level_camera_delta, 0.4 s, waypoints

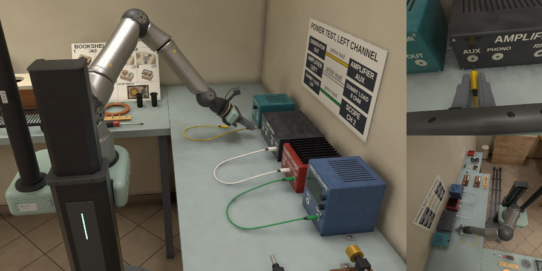R 188 629 1267, 80 60 10, 12 0 -99, 11. Camera 681, 0 47 88, 100 0 0

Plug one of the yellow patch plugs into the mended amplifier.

R504501502500500500489
